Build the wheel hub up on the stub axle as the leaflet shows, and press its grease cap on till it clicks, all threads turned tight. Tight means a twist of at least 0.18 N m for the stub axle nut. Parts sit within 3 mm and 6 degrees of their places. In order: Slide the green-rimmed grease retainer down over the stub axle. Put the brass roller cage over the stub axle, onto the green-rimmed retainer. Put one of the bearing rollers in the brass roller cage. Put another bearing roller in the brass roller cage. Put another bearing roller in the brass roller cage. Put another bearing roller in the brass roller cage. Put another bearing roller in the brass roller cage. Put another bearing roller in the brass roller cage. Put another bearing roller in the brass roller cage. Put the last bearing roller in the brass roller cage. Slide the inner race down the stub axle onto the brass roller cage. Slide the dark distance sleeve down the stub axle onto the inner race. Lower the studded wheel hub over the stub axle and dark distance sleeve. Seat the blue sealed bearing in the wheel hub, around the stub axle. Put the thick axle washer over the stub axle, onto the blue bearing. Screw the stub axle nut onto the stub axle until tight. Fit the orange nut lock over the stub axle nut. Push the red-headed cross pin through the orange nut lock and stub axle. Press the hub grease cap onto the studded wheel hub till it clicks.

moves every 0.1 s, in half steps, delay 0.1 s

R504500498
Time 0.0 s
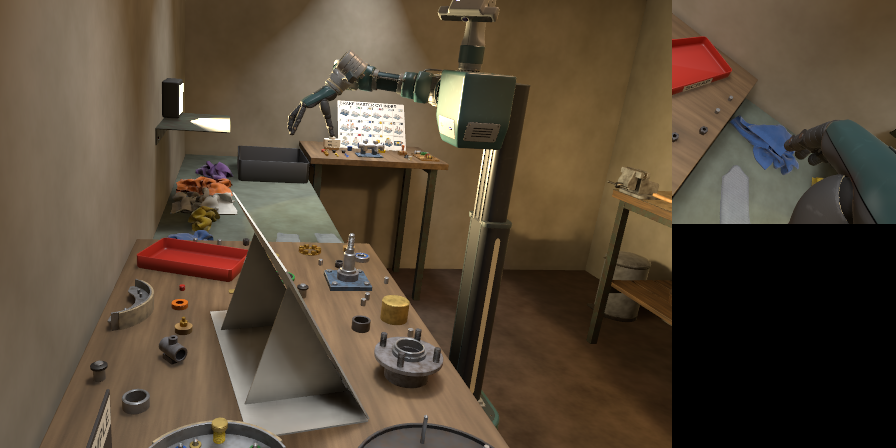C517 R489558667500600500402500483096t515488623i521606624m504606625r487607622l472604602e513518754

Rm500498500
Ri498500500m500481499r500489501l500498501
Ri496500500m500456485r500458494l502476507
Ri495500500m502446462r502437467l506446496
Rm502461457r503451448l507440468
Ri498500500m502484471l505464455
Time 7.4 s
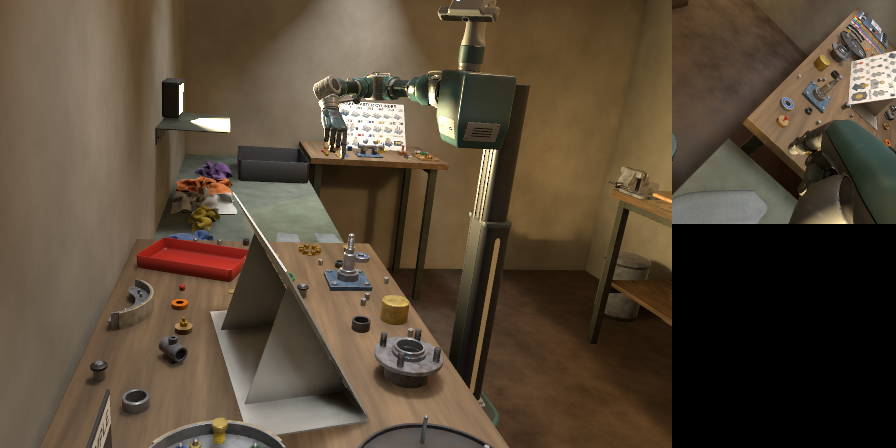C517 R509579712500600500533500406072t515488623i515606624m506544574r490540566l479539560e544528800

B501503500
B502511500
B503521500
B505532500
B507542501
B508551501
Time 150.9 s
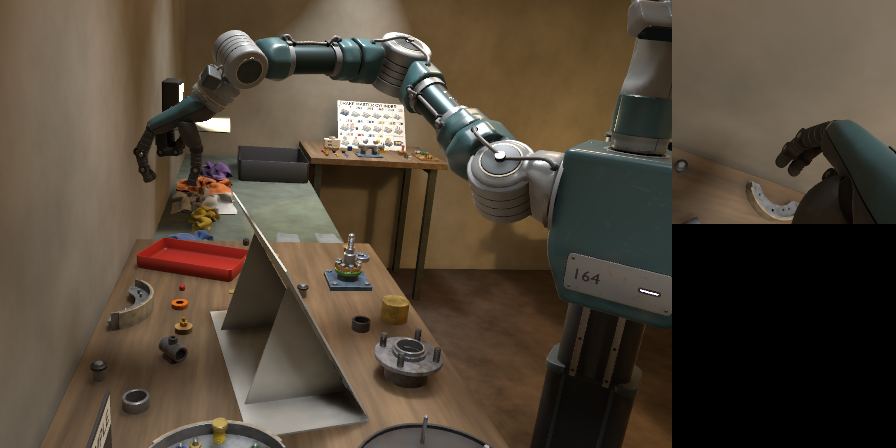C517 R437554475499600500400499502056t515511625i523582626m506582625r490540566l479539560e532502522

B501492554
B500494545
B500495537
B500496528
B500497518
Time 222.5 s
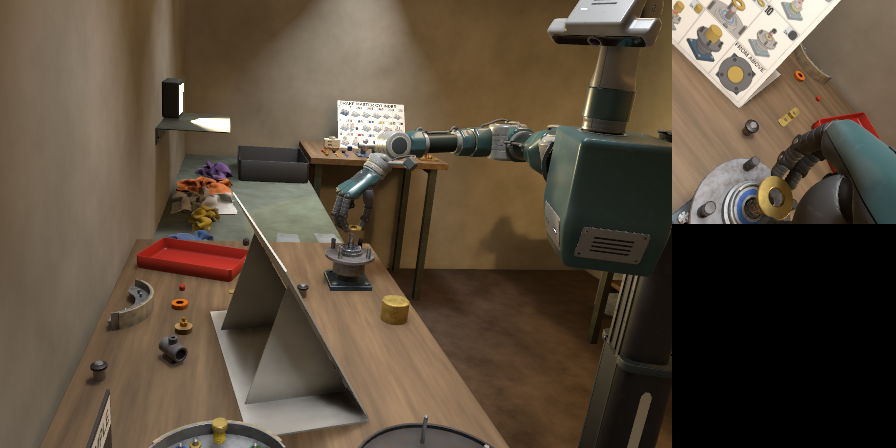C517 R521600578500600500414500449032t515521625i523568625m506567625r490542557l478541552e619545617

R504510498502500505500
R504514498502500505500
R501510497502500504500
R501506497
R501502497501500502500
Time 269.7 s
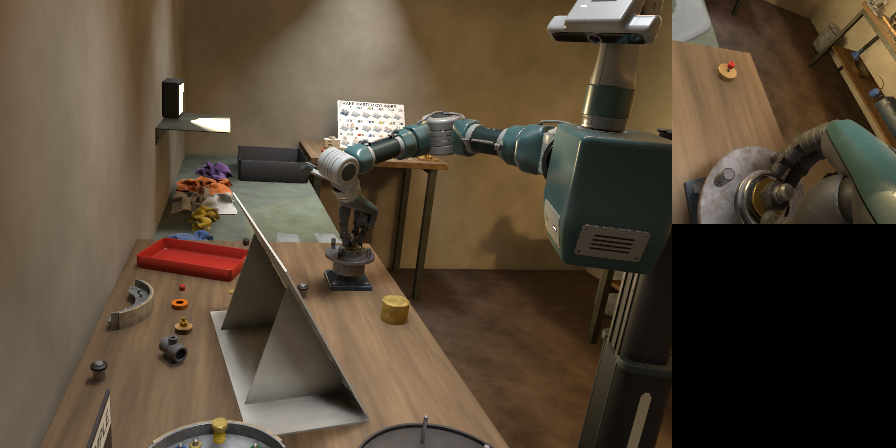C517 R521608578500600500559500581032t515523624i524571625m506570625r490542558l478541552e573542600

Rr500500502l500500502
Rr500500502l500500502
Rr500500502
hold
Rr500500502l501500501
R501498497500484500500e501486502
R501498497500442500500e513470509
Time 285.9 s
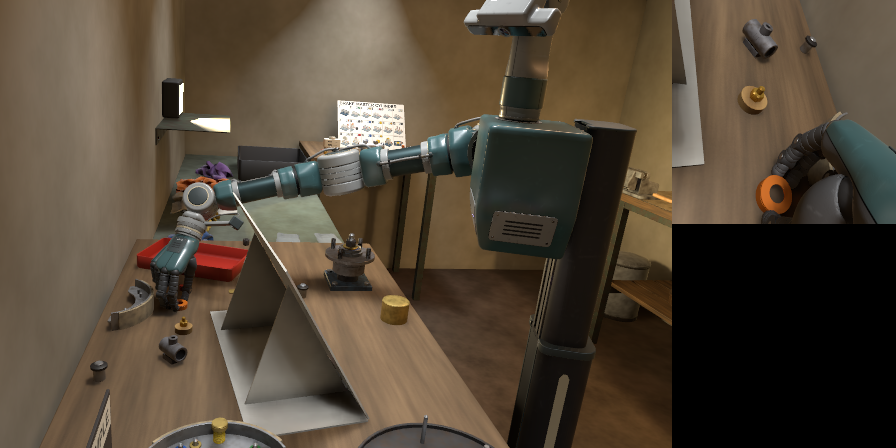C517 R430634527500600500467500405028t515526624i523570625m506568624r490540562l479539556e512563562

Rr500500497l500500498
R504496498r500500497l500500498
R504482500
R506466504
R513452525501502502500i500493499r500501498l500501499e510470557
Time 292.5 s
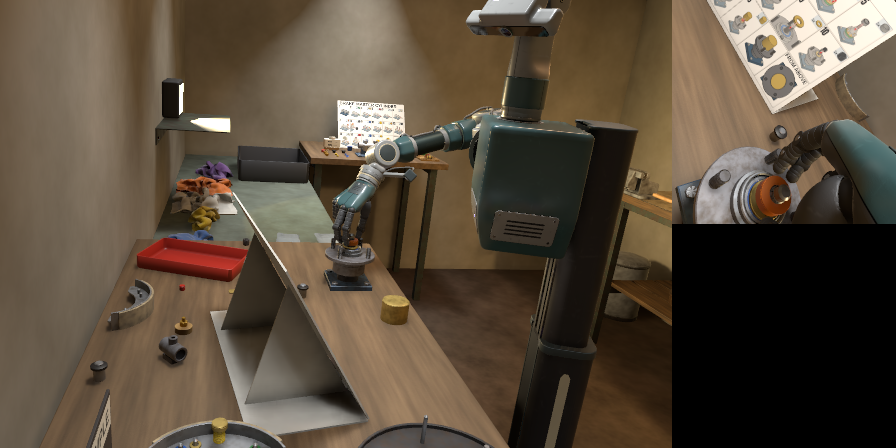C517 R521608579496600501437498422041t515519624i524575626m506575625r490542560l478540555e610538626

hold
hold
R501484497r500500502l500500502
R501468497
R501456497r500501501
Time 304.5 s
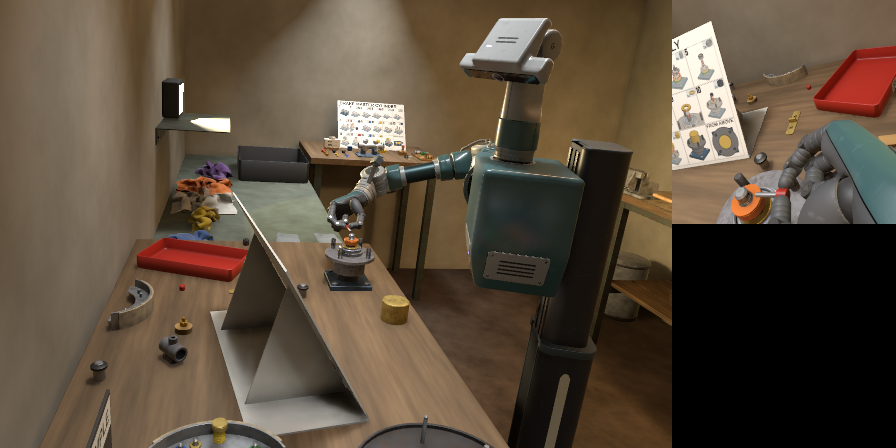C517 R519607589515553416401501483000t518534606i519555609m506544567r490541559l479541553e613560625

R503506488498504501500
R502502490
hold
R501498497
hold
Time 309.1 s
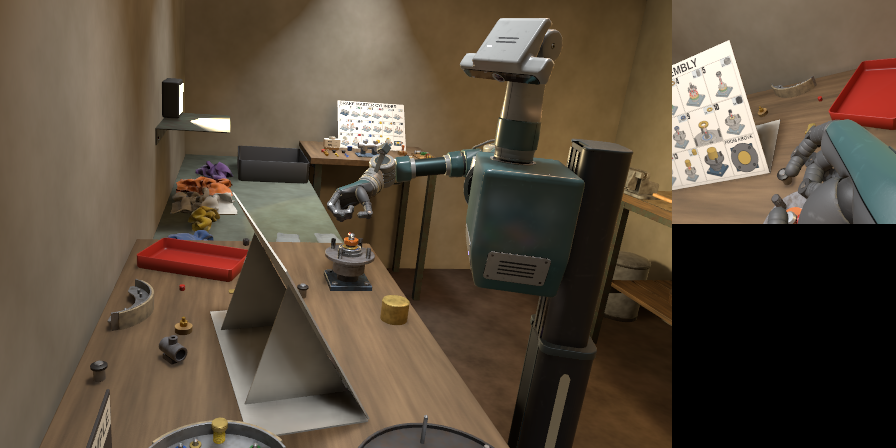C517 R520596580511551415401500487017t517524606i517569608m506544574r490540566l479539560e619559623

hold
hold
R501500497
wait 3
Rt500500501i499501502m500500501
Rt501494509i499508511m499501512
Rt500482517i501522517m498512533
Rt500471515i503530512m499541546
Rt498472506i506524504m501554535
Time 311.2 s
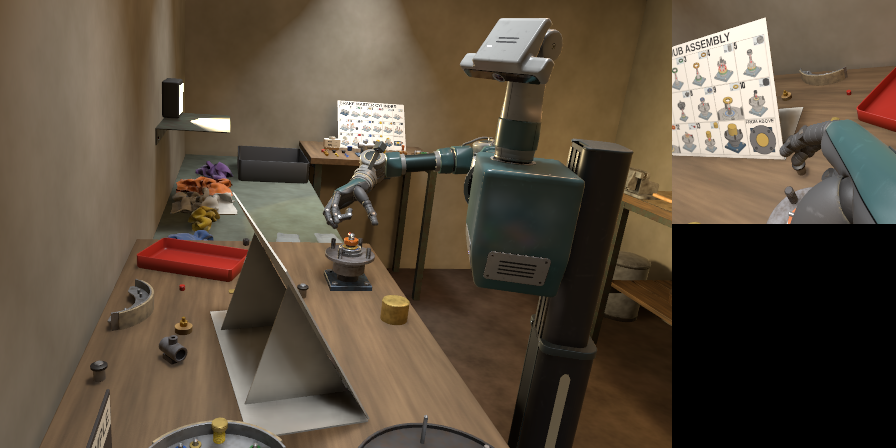C517 R522597575530560426407500463083t515497624i524596625m506594625r490540566l479539560e612559625

R513498457521444512500t500506501i500497500m500498500r500500499l500500499
R515498456519444513500t500503500r501500500l501500500
R515498456516444517500t500504500l501500500
R514496458515444518500t500507500i500496500m500497500r500501498l500500498
R517496459513444518500t500499500i501500500m501500500r499500500l499500500
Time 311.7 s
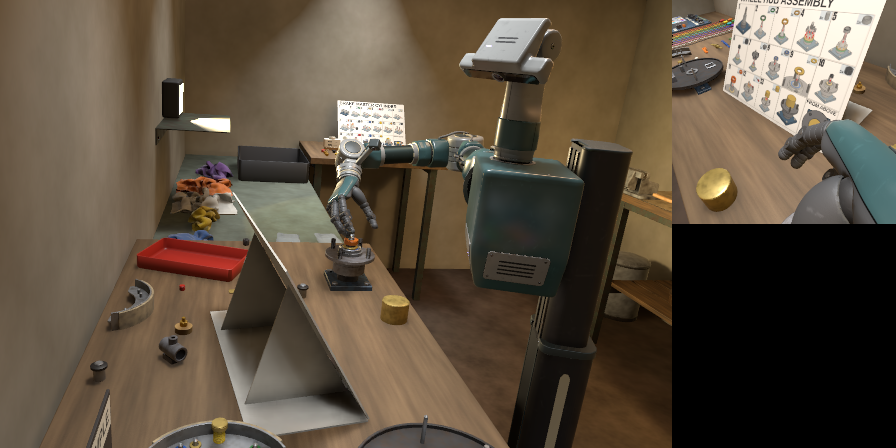C517 R526597566551575458437500423075t515503625i523592625m506592625r491540566l479539559e595557628

R517498459512444521500i500501500m500501500l500500501e444486497
R519498459510444522500e447480495
R519498459508444523500r500500501
R519500460505446522500
R519502460501446522500
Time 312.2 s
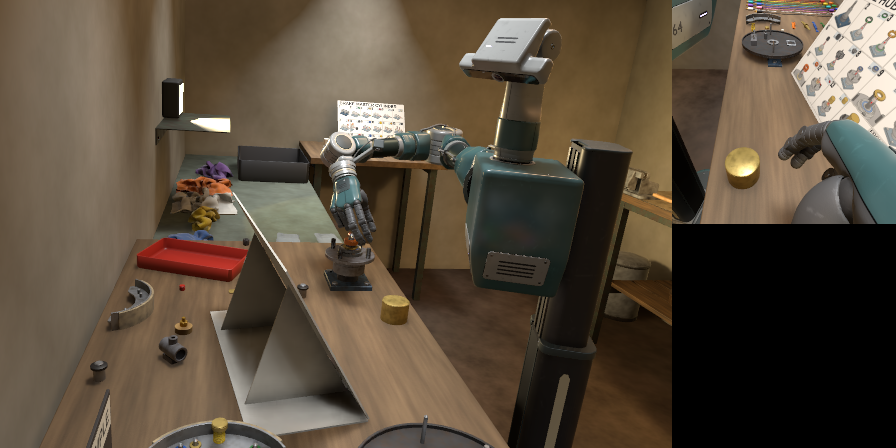C517 R530597558548587491482500402076t515501625i523592625m506592625r490540566l479539560e579553627

R522506461499444522500
R526510460497444523500
R528516459495444524500
R529522458493446523500
R531526457492446521500e461496487
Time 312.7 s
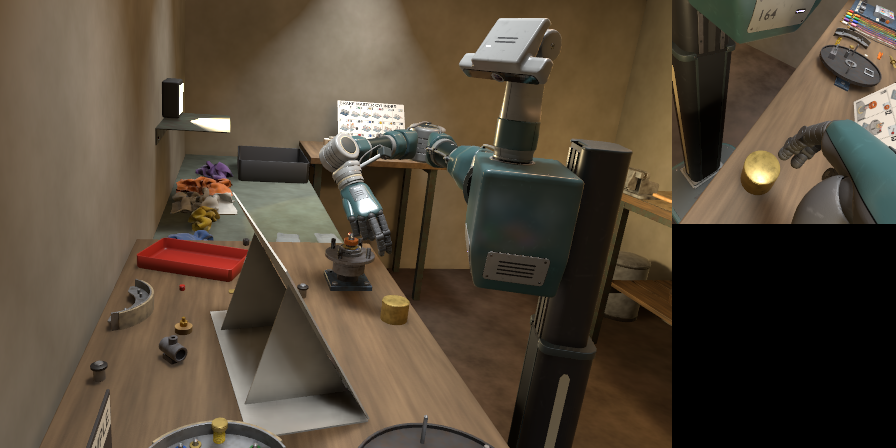C517 R535600549529595509532500405076t515501625i523592625m506593625r490540566l479539560e567552624

R534530458489444520500
R536534458487444519500
R538538457485446516500
R538540457482446515500
R533540461484450514500
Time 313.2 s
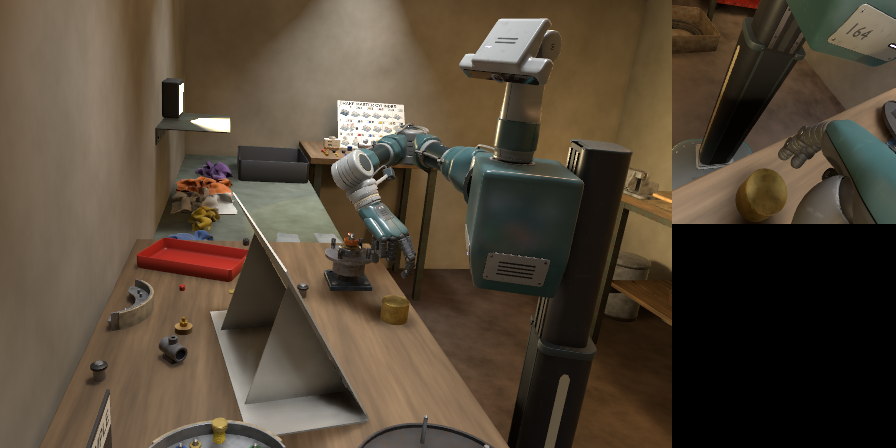C517 R543609538508599507573499432076t515501625i523592625m506593625r490540566l479539560e556553620

R526542471487460510500
R518534481492476506500
R508516490495490502500
hold
hold
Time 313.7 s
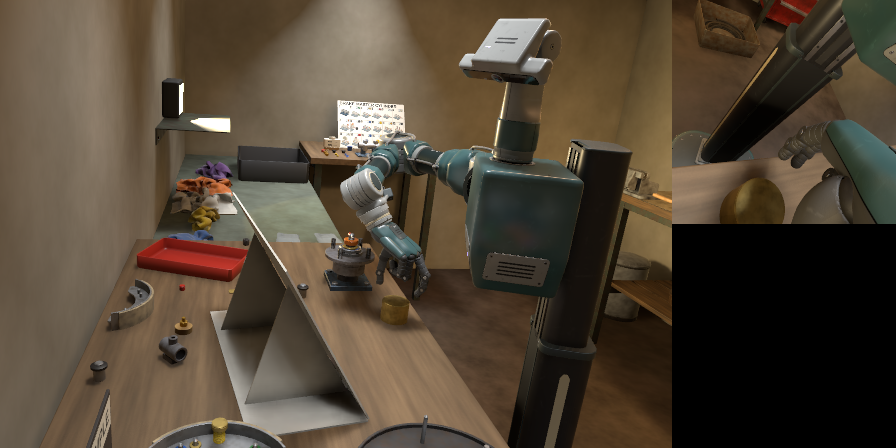C517 R547617532500600499588499452076t515501625i523592625m506593625r490540566l479539560e549559616

hold
R497514497e499502498
R496528495e497506497
R496536495
R498532496
R501528497
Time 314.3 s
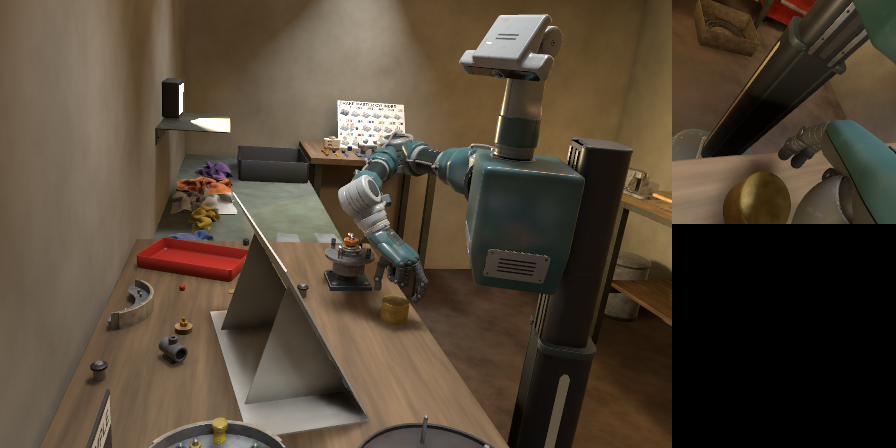C517 R546621532501600499588499452076t515501625i523592625m506593625r490540566l479539560e547560616

R502524499
R501520497
R501514497
R501508497
hold
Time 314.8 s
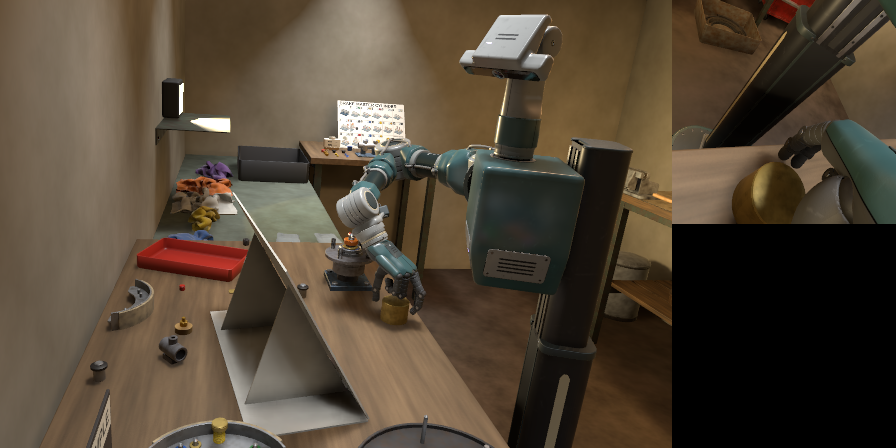C517 R546627532500600499588499452076t515501625i523592625m506593625r490540566l479539560e547563615

hold
Rt500502500i500498500m500497500
Rt500507500i500492500m500492500
Rt500511500i500488500m500488500
Rt500511500i500489500m500488500
Rt500510500i500489500m500489500
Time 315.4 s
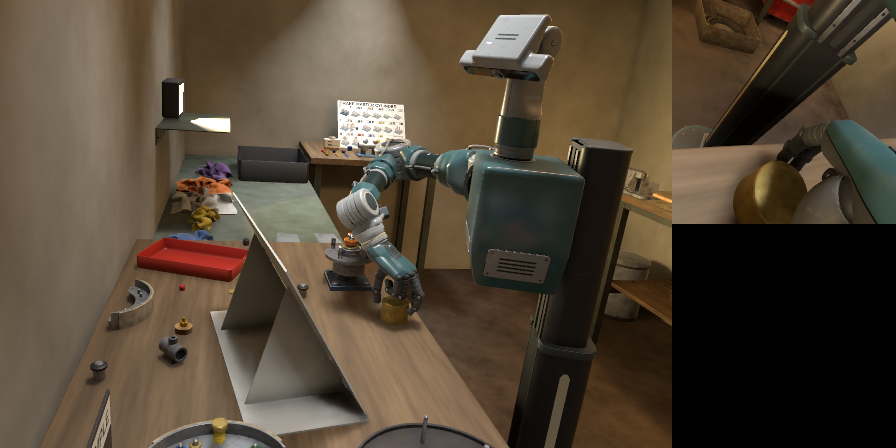C517 R546628532500600499588499452062t515508625i523584626m506585625r490540566l479539560e547563615

Rt500499500i500499500m501500500
Rt501519498i499493499m500493498r500500498l500500498
Rt503539491i498484497m500484495r500500497
Rt505551482i498476494m499477492r500500497l501500497
Rt504549483i498475494r500500497
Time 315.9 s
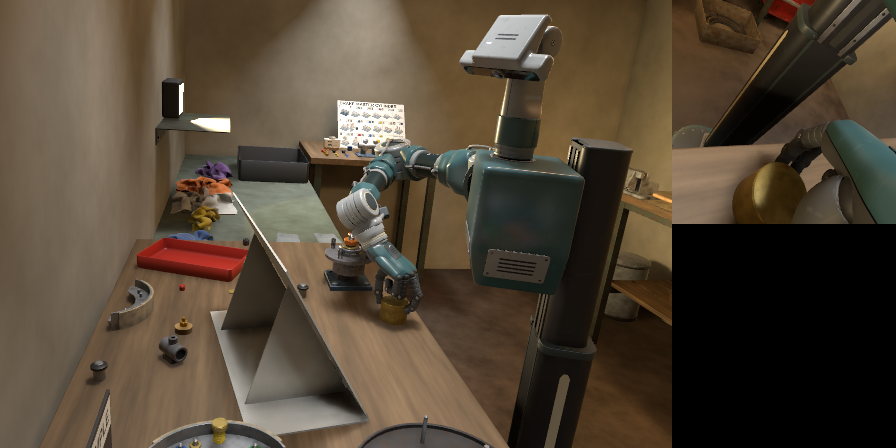C517 R546628532500600499588499452052t516513624i524580625m506580625r490540563l479539558e547563615

Rt504550481i498471493m499473491r500500497l501501497
Ri497471493r500500497
Rt505549482i497472493r500500497l500500498
R501496497t504546484i497474494m500476492r500501497l500500498
R501482497t504543486i498476495m501477493l500501498
R500462500t503540488i498477496m501479494r500501498l500501498
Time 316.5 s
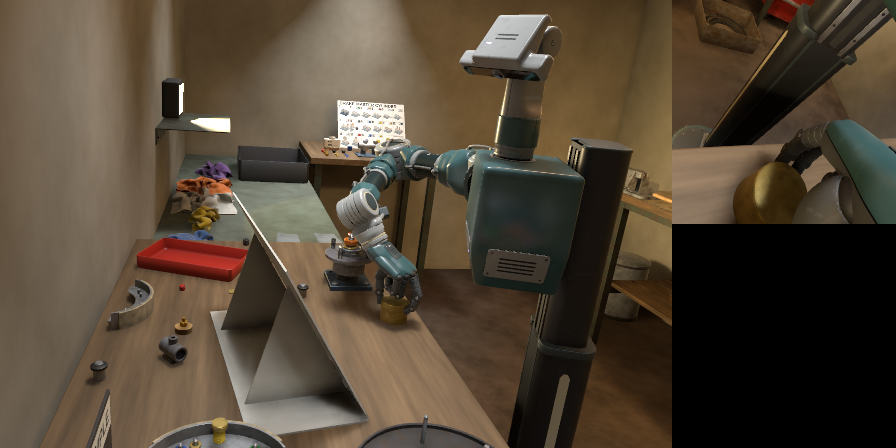C517 R546627532500600499588499452052t515513625i524580625m505579625r490540559l479540554e547563615

R497440508502504499500t503539489i498478496m500480494r500501498
R493422519502510499500t503537490i497480496l500501499
R484406533500516500500t503536491m500481495r500501499l500501499
R479396545500520500500r500501499e566452529
R471392553500524500500t503538490i498479496r499502499e570456530
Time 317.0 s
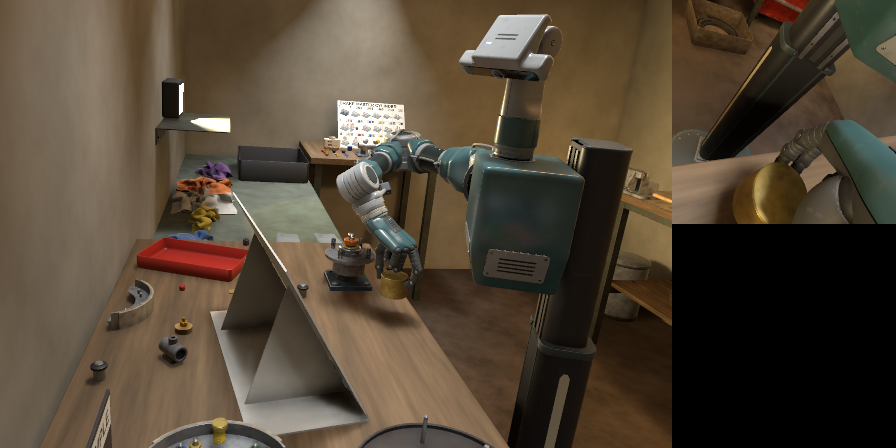C517 R544611536501600500584499446052t515512624i524580625m506579625r490542556l478541551e553556619

R467396559500526500500t504540489m499480494e571466525
R459416575502532499500t504542487i498477495m499479493
R453440589502540499500t504544487m500478493
R448470598502544499500t504544486i498476495
R446494599500544500500
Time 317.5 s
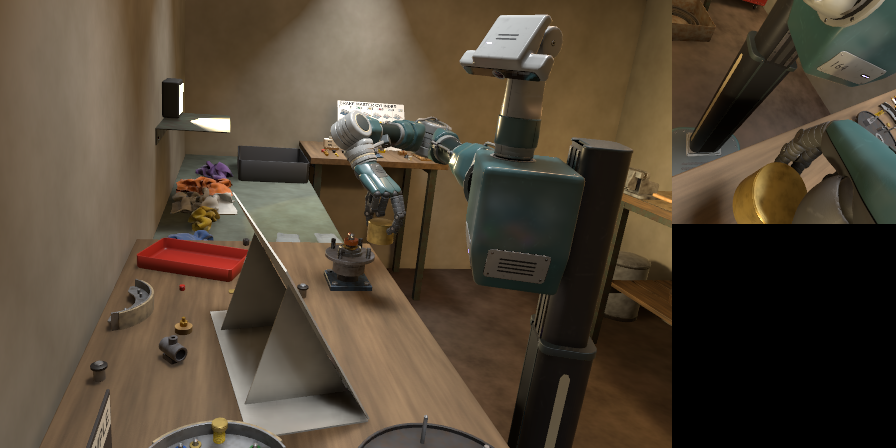C517 R534588554501600499567499426052t515512624i524580625m506579625r490543556l478542551e572549625

R451510590502540499500
R458514578503534501500
R470520555503526501500t505543487i497477495
R479522536503518501500
R490516518
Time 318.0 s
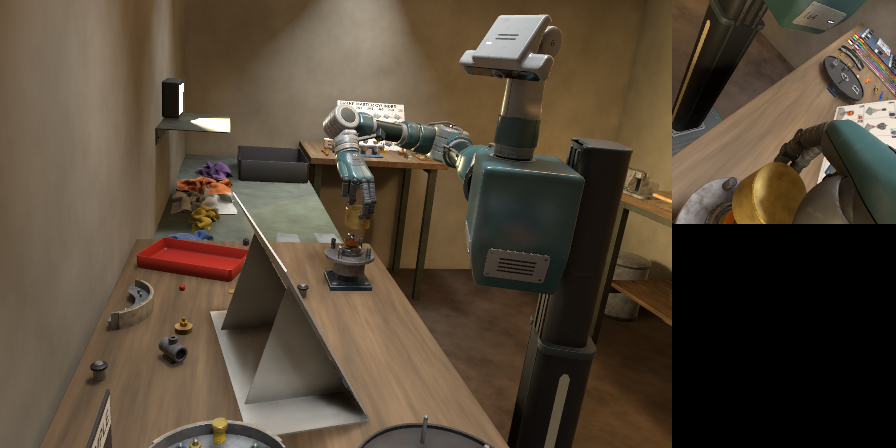C517 R522589576500600499540499408052t515512624i525579625m507579625r490543556l478542551e583552627

hold
hold
hold
hold
R499510492
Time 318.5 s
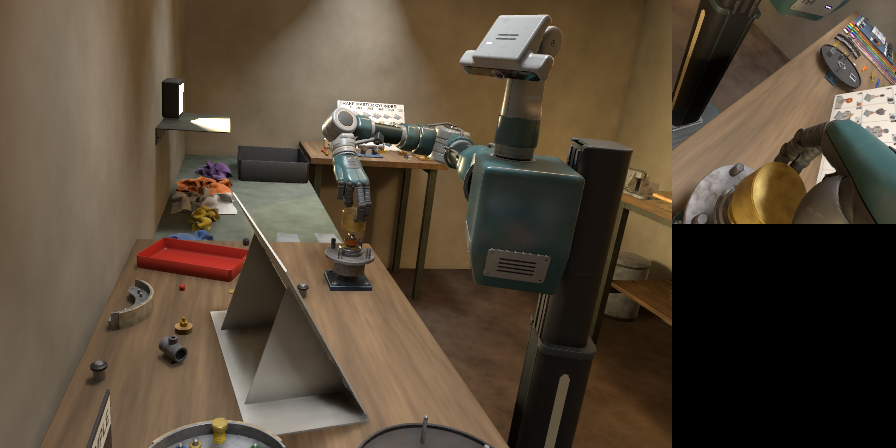C517 R521592579500600500536500407052t516512625i525579625m507579625r490543556l478542551e583553627

R497522488504500500500
R500532489
R501532493
R503530497
R502526499
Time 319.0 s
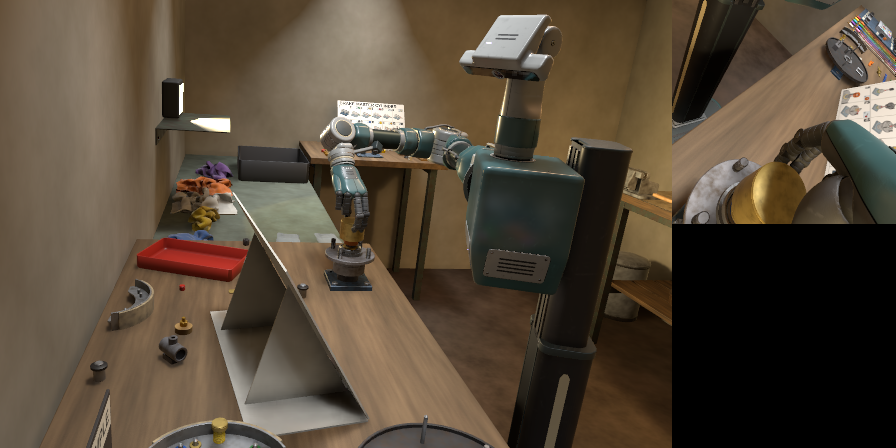C517 R520598577500600502536501407052t516512625i525579625m507579625r490543556l478542551e582554627

R502520499
R501516497
R501508497
hold
hold
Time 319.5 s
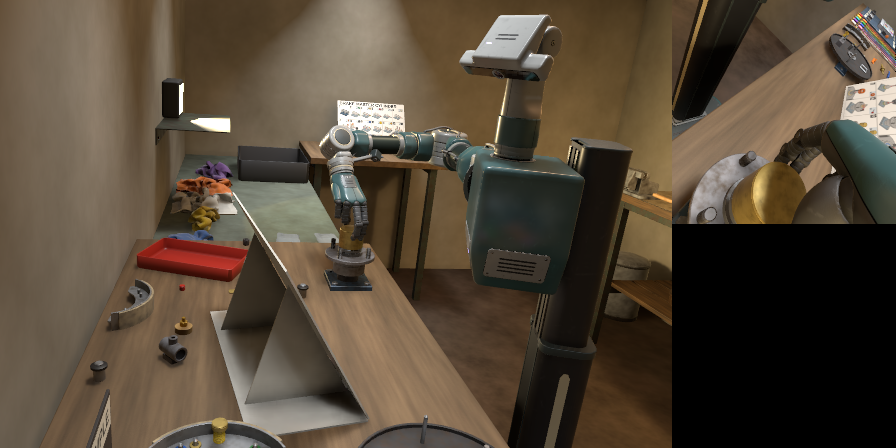C517 R520603578500600502536501407052t516512625i525579625m507579625r490543556l478542551e583555627

R502502499
R502508499499500498500
R502512499e500496500
R501510497
R501510497
R503512497
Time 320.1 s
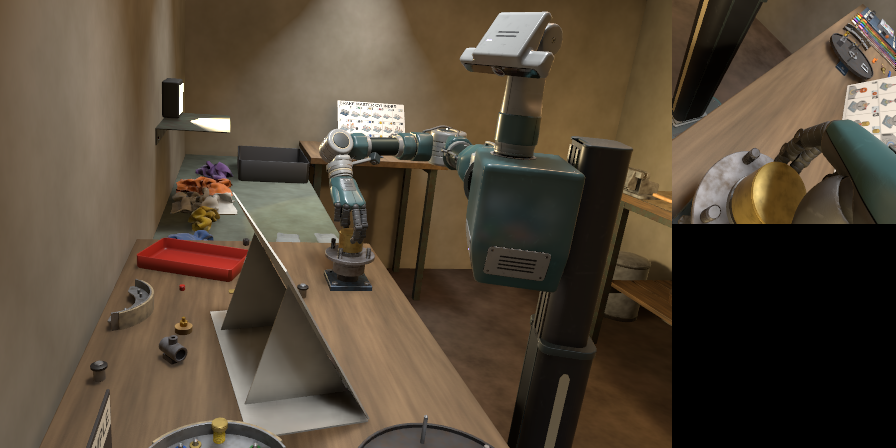C517 R520605578501600501536501407052t516512625i525579625m507579625r490543556l478542551e582554627

R501512497
R501516497
R501518497
R501520497
R501520497t502544486
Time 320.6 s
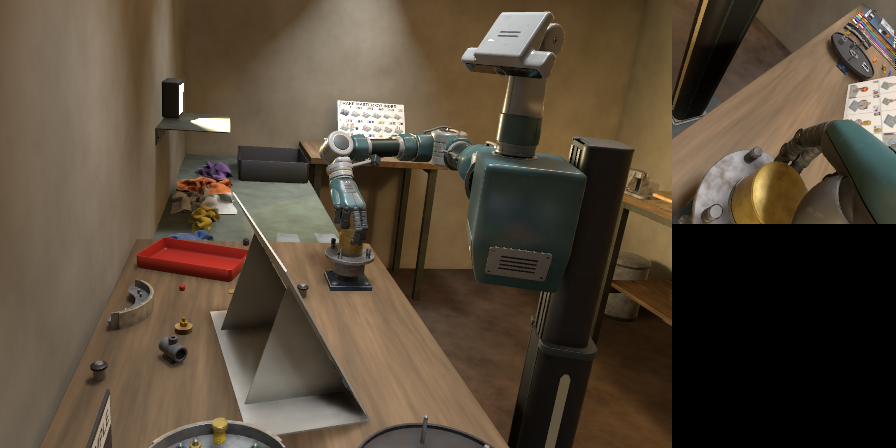C517 R521606578501600501536501407052t517511624i525579625m507578624r490543556l478542551e582554627

hold
Rt503546486i497477495m499479494
Rt503548485i497476495m499478494
hold
R502508499
R502500499
R501496497
R501492497
Rt503546486i497476495
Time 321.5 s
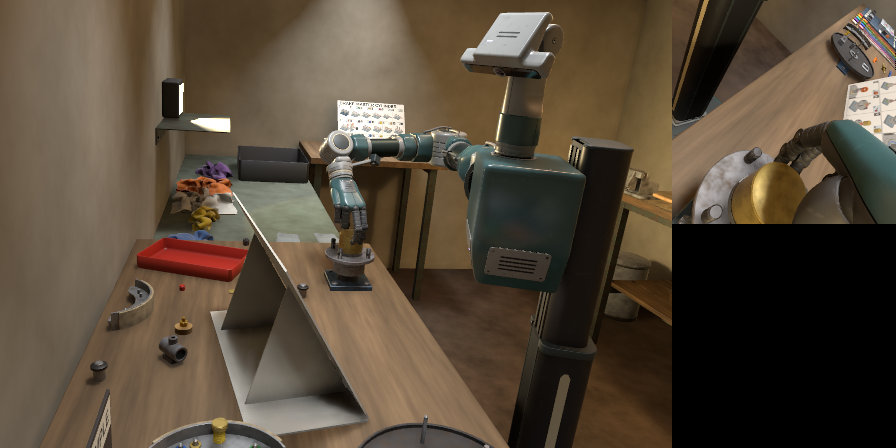C517 R521606578501600501536501407052t516512624i525579625m507578625r490543556l478542551e582555627

Rt503544487i497477495m499478493
hold
Rt502542488i497478495m499479493
hold
R501496497t502541489i497479496m499480494
R501500497t501531493i498484497m499485496
Rt500511499i499494499m500495499
Rt500499500i500501500m501500500
Rt500499500i500501500m501501500
Rt500499500i500502500m500502500
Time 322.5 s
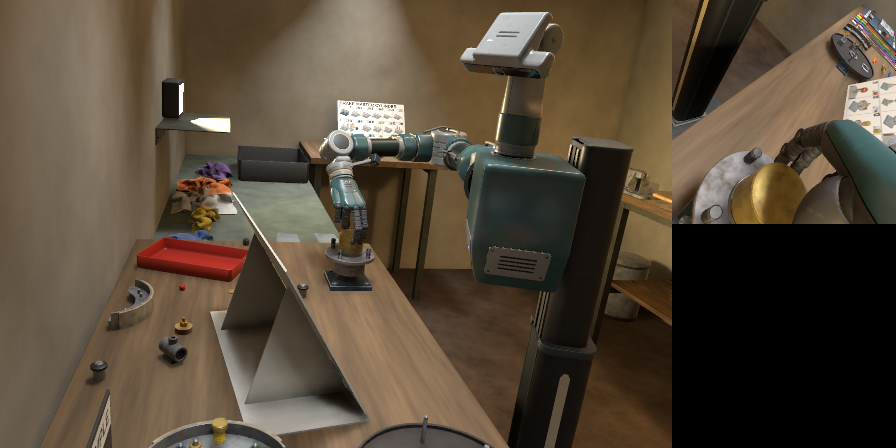C517 R521606578501600501537500407055t516510624i525580625m506579625r490543556l478542551e582555627

Rt500499500i500502500m500502500
Rt500495499i500505500m500505500r500499501l500499501
Rt499492500i500510500m500510500r500499502l500500503
Rt499495500i499507500m500508500r500498506l500499503
Rt499499500i499502500m500503500r500499504l501498506
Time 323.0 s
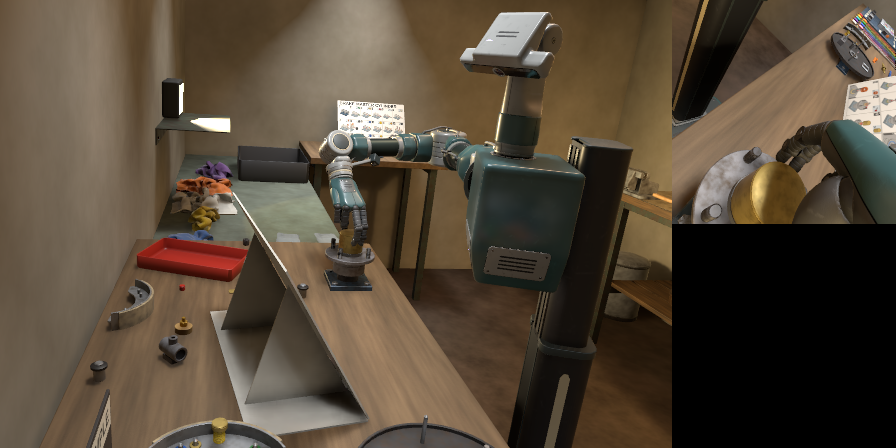C517 R520606578501600501536501407071t516503624i525589625m507588625r490542558l478541553e582555627

R503496497t500499500i499502500m500503500r501497504
R501484497t500497500i500504500m500504500r501498503l500500503
R503466497r500499503l501500502
R505446498
R513432499
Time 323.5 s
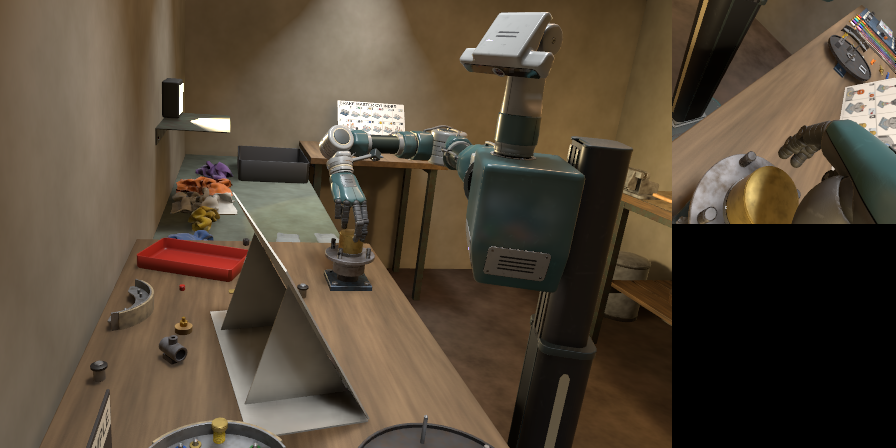C517 R521601578501600501536501407079t515500624i524594625m507593625r490539564l479539559e582554627

R522428501r500501501
R530434504r500501501
R533446505r500501501
R529460502
R517478499r500500501
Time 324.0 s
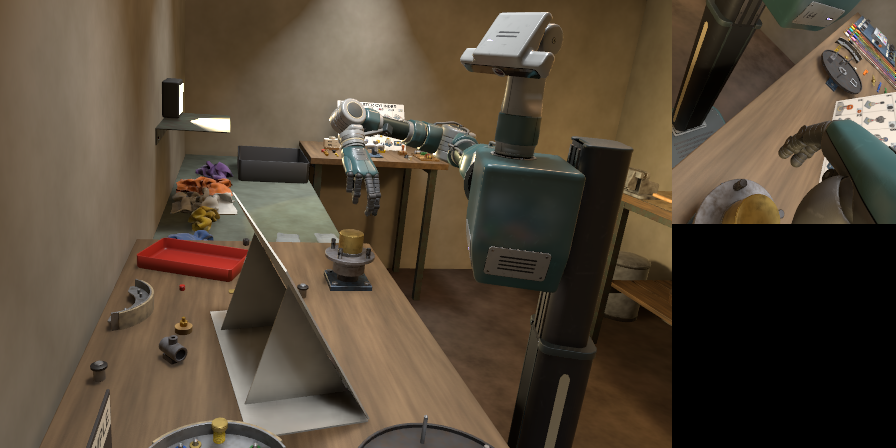C517 R527585579501600501536501407079t515499624i524594625m507594625r490540565l479539559e587552628

hold
R501498497
hold
hold
hold
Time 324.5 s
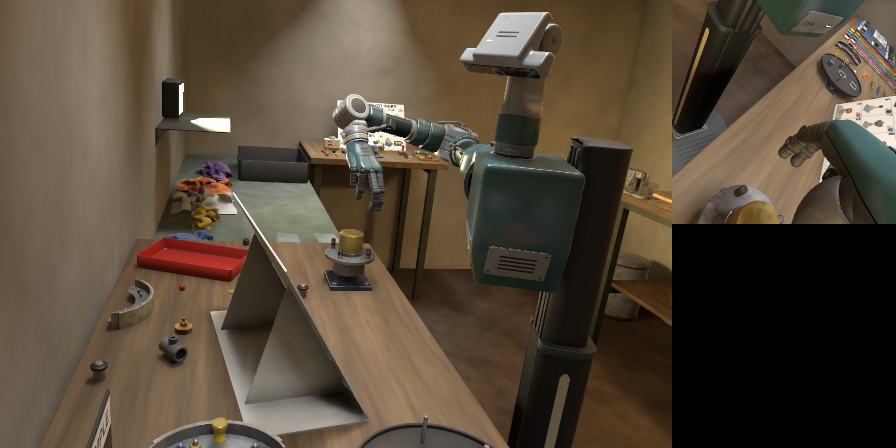C517 R528583579501600501536500407079t515499624i524594625m507594625r490540566l479539559e588552628

hold
hold
hold
hold
hold
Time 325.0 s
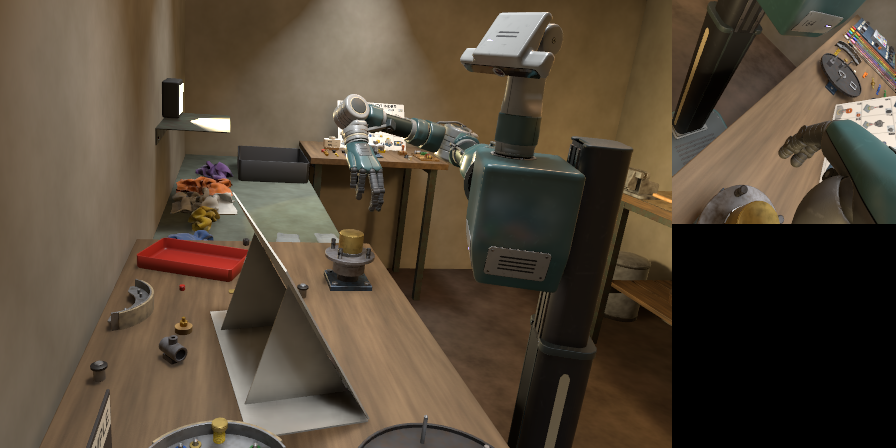C517 R528583579501600501536500407079t515499624i524594625m507594625r490540566l479539559e588552628

done
